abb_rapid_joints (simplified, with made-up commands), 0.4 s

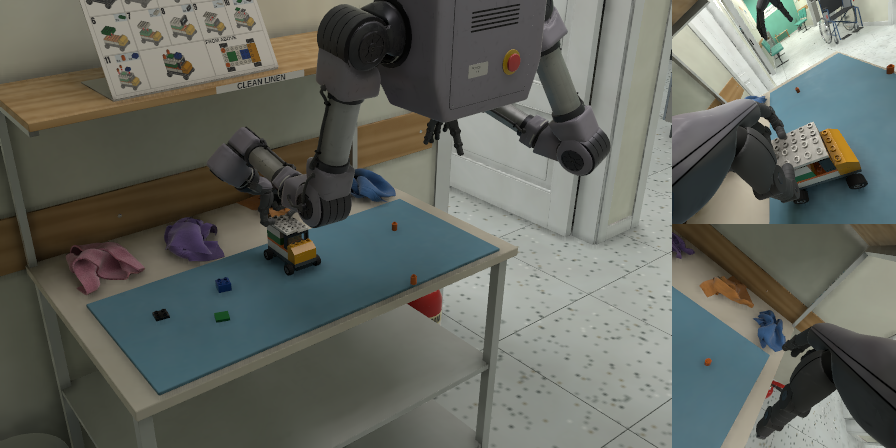R joints -26 19 140 9 -76 15, 330 -310 238, 0 0 -100, 100 0 0, 96, tips 15 -12 123, 26 105 124, 5 106 125, -16 106 122, -40 102 103. L joints 8 3 95 48 -97 -72, 419 155 123, -8 -13 -99, -15 98 -12, 23, tips 15 -21 108, 23 -72 110, 5 -45 70, -12 -42 62, -27 -37 57. Torso joints 603. Base. Camera -996 1033 935, 72 -53 -44, -60 -80 -1
T_ROB_R: MoveAbsJ [-26.2,18.8,139.6,8.6,-75.5,14.6], v10, fine, tool0;
T_ROB_R: g_MoveTo 96.0;
T_ROB_R: Set_thumb [15.0,-12.1,123.1];
T_ROB_R: Set_index [25.9,105.4,124.4];
T_ROB_R: Set_middle [5.0,106.3,125.3];
T_ROB_R: Set_ring [-16.1,106.2,121.7];
T_ROB_R: Set_little [-39.7,102.0,103.2];
T_ROB_L: MoveAbsJ [7.7,3.0,94.5,47.7,-97.0,-71.9], v10, fine, tool0;
T_ROB_L: g_MoveTo 22.8;
T_ROB_L: Set_thumb [15.4,-20.6,108.1];
T_ROB_L: Set_index [23.2,-72.0,110.1];
T_ROB_L: Set_middle [5.0,-44.8,70.4];
T_ROB_L: Set_ring [-11.5,-41.6,61.9];
T_ROB_L: Set_little [-27.1,-37.5,57.4];
Set_torso [602.6];
Set_base [0.0,0.0,0.0];

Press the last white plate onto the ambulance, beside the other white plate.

T_ROB_L: MoveAbsJ [5.5,0.4,98.5,40.6,-96.2,-72.3], v80, fine, tool0;
T_ROB_L: g_MoveTo 8.2;
T_ROB_L: Set_thumb [15.6,-31.5,108.2];
T_ROB_L: Set_index [22.1,-61.0,109.3];
T_ROB_L: Set_middle [5.0,-43.8,74.4];
T_ROB_L: Set_ring [-11.5,-39.6,65.9];
T_ROB_L: Set_little [-27.4,-37.6,59.1];
Set_base [0.0,-0.1,0.0];
